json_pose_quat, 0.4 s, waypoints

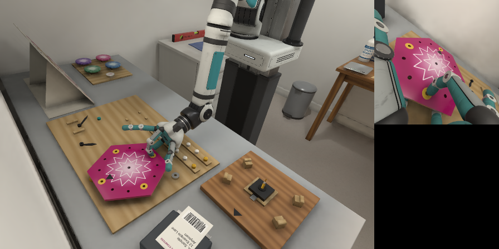R 715 190 860, 94 1 -34, -10 -95 -29, 158, tips 0 -125 122, -16 5 116, 69 95 129, -21 28 151, -39 -12 148. Base. Camera 975 635 1378, -56 -57 -60, -75 65 8
{"arm": {"position": [0.715, 0.190, 0.860], "rotation": [0.092, -0.809, 0.126, -0.567], "gripper": 0.158, "thumb": [0.000, -0.125, 0.122], "index": [-0.016, 0.005, 0.116], "middle": [0.069, 0.095, 0.129], "ring": [-0.021, 0.028, 0.151], "little": [-0.039, -0.012, 0.148]}, "base": [0.000, 0.000, 0.000]}

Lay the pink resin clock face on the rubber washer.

{"arm": {"position": [0.715, 0.190, 0.864], "rotation": [0.091, -0.809, 0.127, -0.566], "index": [-0.020, 0.009, 0.110], "middle": [0.069, 0.095, 0.130], "ring": [-0.018, 0.026, 0.150]}}
